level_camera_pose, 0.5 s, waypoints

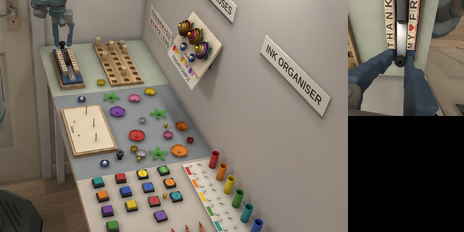R -355 969 1634, 1 100 0, -99 1 -13, 31. Base. Camera 1886, 8 62 78, 99 -13 0
R411742658501600500401501487031 B500500500

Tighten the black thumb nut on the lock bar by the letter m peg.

R413742656501600500451501413031
